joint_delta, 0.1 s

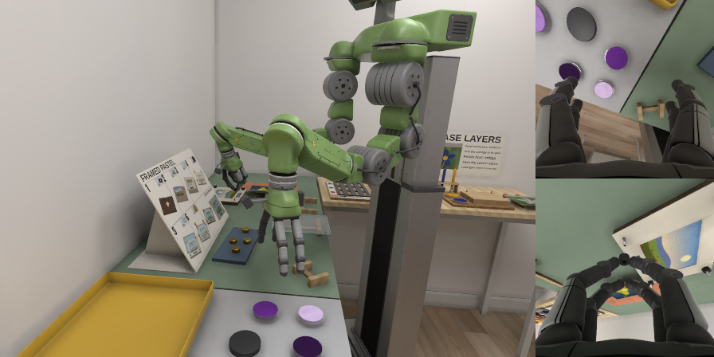R joints 7 -5 57 53 84 165 133, 455 -324 84, -28 -28 -92, 73 -69 -1, 12, tips 18 -14 147, 18 14 147, -18 8 144, -18 -9 144. L joints 31 -26 84 55 62 -150 131, 411 393 139, 0 0 -100, 17 -98 0, 126, tips 18 74 147, 18 -74 147, -18 -74 147, -18 74 147. Torso joints 724. Base. Camera 549 1036 478, -16 -95 -26, -99 15 4

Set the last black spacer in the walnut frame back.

R500504486508505495505488t500504499i500494498m500500500r500500500
